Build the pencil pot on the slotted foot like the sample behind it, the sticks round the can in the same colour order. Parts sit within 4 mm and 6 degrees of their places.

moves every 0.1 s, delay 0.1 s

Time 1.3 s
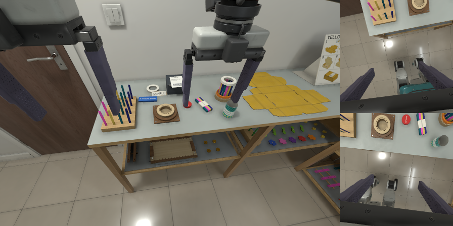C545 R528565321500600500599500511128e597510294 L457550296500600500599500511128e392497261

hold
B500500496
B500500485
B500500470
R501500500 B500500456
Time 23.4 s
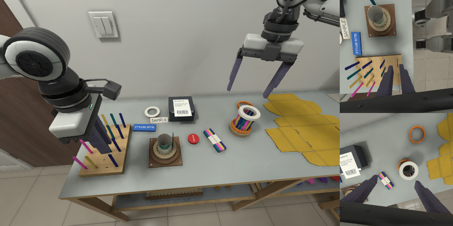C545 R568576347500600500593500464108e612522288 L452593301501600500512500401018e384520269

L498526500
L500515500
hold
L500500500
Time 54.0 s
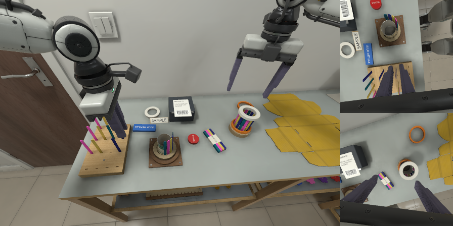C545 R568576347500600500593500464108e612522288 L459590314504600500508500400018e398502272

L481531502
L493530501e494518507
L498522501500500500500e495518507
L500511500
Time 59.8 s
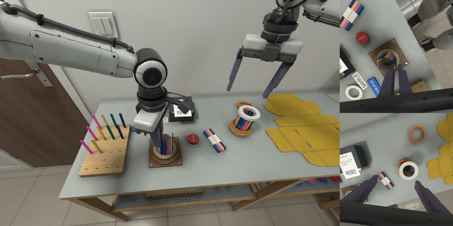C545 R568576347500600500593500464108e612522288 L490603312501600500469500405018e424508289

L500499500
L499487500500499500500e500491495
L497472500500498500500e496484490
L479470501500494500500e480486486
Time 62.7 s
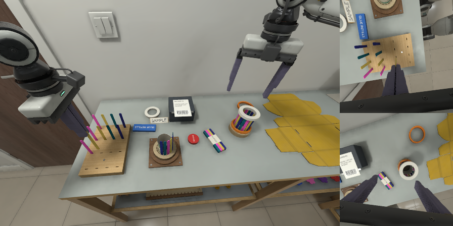C545 R568576347500600500593500464108e612522288 L431589314500600501502501400001e379514260

L513442500499520500500e512479501
L531460499500520500500e520481512
L551483497500519500500e528483522
L562496497499519500500e535486529
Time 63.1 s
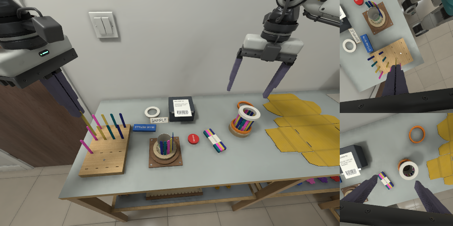C545 R568576347500600500593500464108e612522288 L442568313500600500473500404001e385505261

L564500497500518500500e539489530
L563501497500518500500e541491528
L563503497500518499500e544494526
L555517499500515499500e539502525
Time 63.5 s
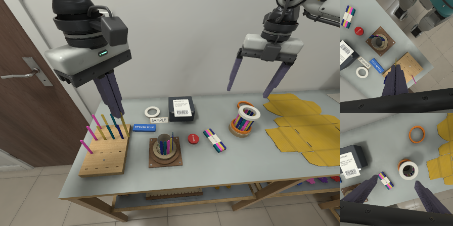C545 R568576347500600500593500464108e612522288 L470568312499600499447499415001e402499273

L543535501500511499500e531512524
L526547503500506499500e519518520
L511551505e510521516
L503544504e502518511
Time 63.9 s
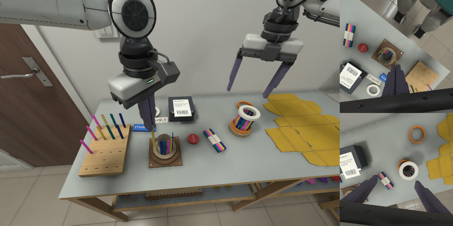C545 R568576347500600500593500464108e612522288 L486584312499600499435499424001e417503284

L501531503e500513507
L500516502e500507503
L500506500
hold
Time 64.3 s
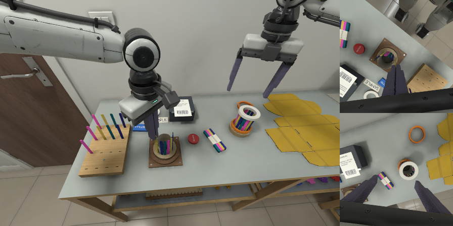C545 R568576347500600500593500464108e612521288 L487595313500600499435499424001e419509288

hold
hold
L501500502
L502502504
L503503503
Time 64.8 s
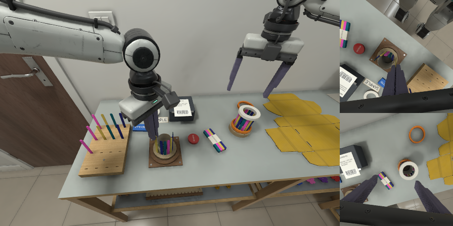C545 R568576347500600500593500464108e612521288 L487595314500600499435500424001e419509288

L503503502
L502503500
L501504500
L500505500
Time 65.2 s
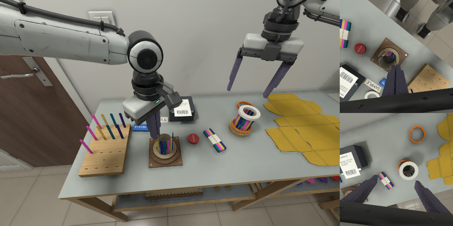C545 R568576347500600500593500464108e612521288 L488596315500600499435500424001e420510289

L500506500
L500506500
L500505500
L500505500
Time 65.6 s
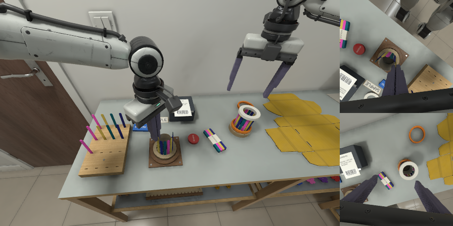C545 R568576347500600500593500464108e612521288 L488599315500600499435500424001e420511289

L500505500
L500505500
L500505500
L500505500
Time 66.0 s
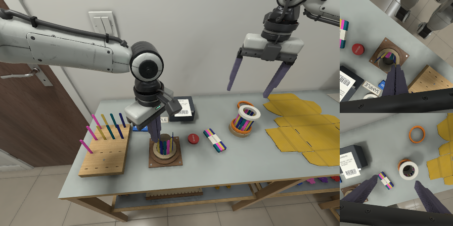C545 R568576347500600500593500464108e612521288 L488601315500600499435500424001e420512290

hold
hold
L500500500500500500517
hold
hold
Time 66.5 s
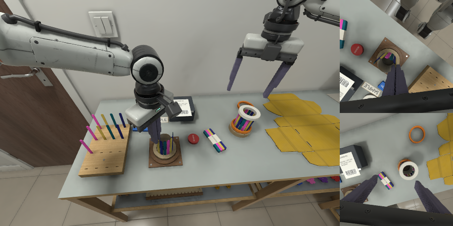C545 R568576347500600500593500464108e612521288 L488602314500600499435500424001e421513290

hold
hold
hold
L500499500
L500489500500499500500
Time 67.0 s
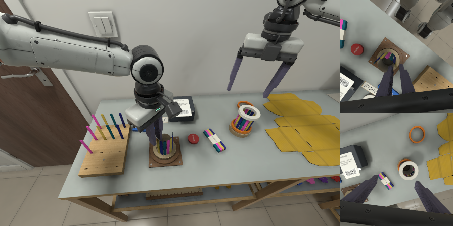C545 R568576347500600500593500464108e612521288 L488602314500600499435499424018e421513290

L499476500500497500500e497486493
L484472500500491500500e485482487
L464475499500484500500e469485481
L450485499500480500500e459491477
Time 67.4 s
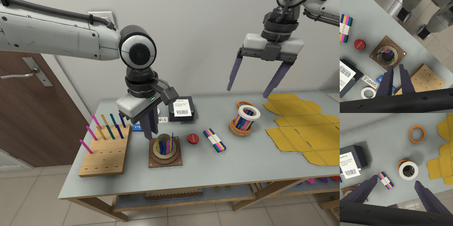C545 R568576347500600500593500464108e612521288 L483593315500600500443500418018e417508287

L443495499500481500500e456498475
L441499499500482501500e456502473
L441500498499481501500e459504471
L441500499500481501500e462506469
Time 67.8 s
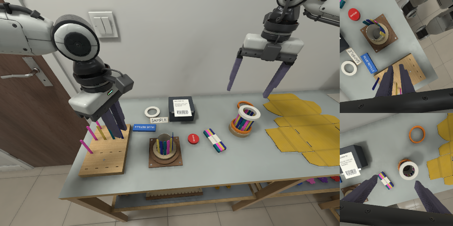C545 R568576347500600500593500464108e612522288 L458590314501600500470500405018e398507275

L441500499500482501500e465509468
L442502498499482501500e469510469
L443505499499481501500e473512470
L457514500500486501500
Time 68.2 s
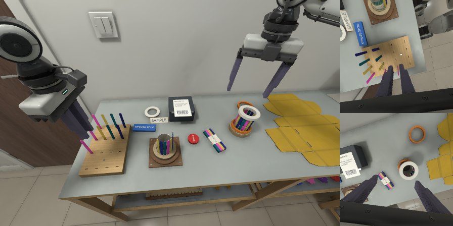C545 R568576347500600500593500464108e612522288 L432591313501600500499500400018e382511261

L478527500500494501500e488520494
L493530500e494519503
L498526500
L500515500
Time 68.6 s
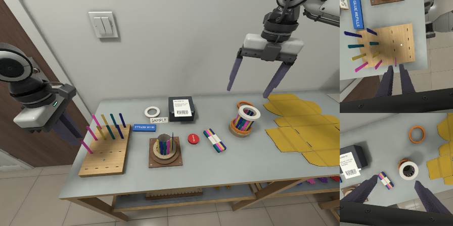C545 R568576347500600500593500464108e612521288 L423600313500600500508500400018e376519256

L500505500
hold
hold
L500500500500500500482
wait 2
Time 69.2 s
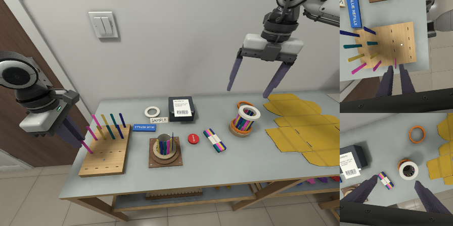C545 R568576347500600500593500464108e612522288 L422604313500600500508500400018e375520257

hold
L501496500
L501483500
L500467500500502500500
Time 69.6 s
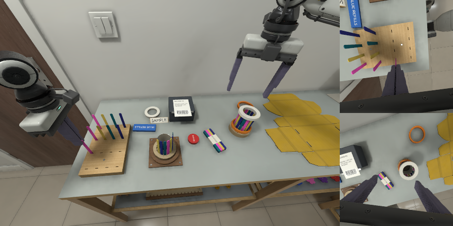C545 R568576347500600500593500464108e612522288 L422604313500600500508500400001e375520257

L500452500500510500500
L501444500500518500500e504481494
L503442500500522500500e507479497
L512448501499525500500e511481504
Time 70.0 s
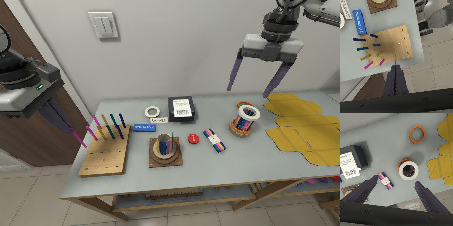C545 R568576347500600500593500464108e612522288 L423584313500600500493500400001e376514254

L533467502499526500500e519482516
L551484503500526500500e526483526
L559495503500525500500e530486530
L560499502500524500500e533489531
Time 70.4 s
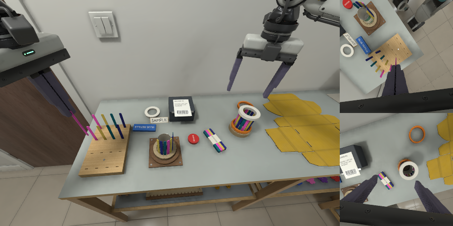C545 R568576347500600500593500464108e612522288 L436568314500600500455500410001e384506260

L560500502500523499500e536491530
L560501503500523499500e539494529
L560503503500524499500e542496528
L556510503500523499500e540502526
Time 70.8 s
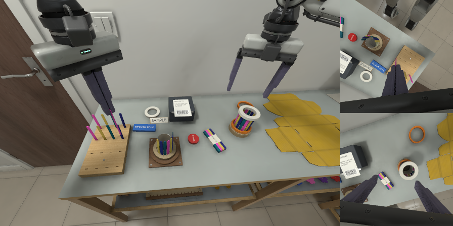C545 R568576347500600500593499464108e612521288 L463567315499600500426499433001e400502274

L544527504500516499500e531510523
L530543504500509499500e521517520
L516549503e510520516
L506546502501501499500e504519511
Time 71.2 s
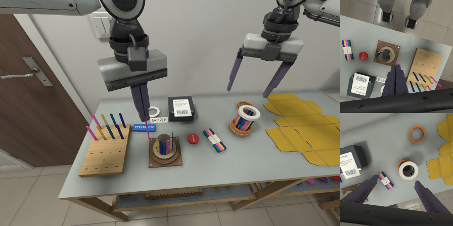C545 R568576347500600500593500464108e612521288 L483579316499600499411499454001e416505285

L502535502
L501522501
L500510500
L500503500
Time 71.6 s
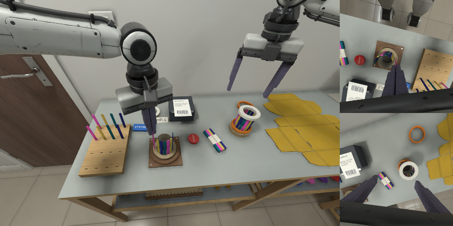C545 R568576347500600500593500464108e612521288 L485594317500600499411500455001e417512288

hold
hold
L500500501
L502501501
L504502501
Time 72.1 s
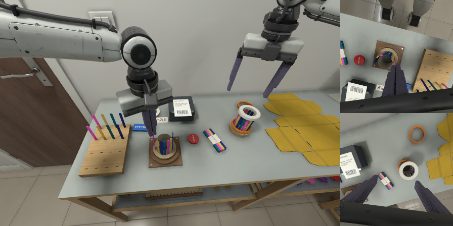C545 R568576347500600500593500464108e612521288 L485595317500600500411500455001e417512289

L504503501
L503503500
L502504499
L501505499
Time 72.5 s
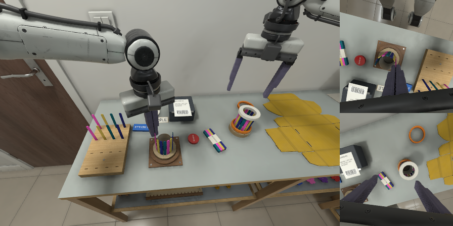C545 R568576347500600500593500464108e612521288 L487596317500600500411500455001e418513289

L500505500
L500505500
L500505500
L500505500
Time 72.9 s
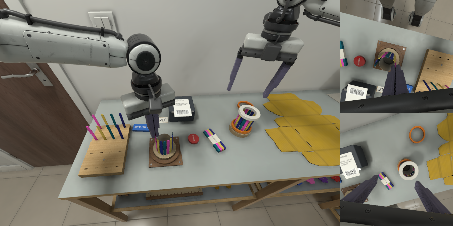C545 R568576347500600500593500464108e612521288 L487598317500600500411500455001e419514290

L500506500
L500506500
L500505500
L500504500
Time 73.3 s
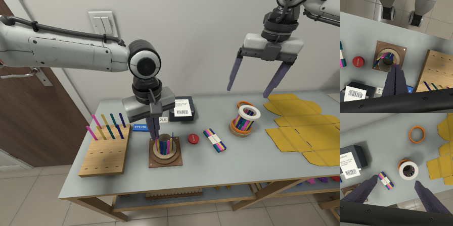C545 R568576347500600500593500464108e612521288 L487601317500600500411500455001e419516290

L500503500
hold
hold
L500500500500500500517
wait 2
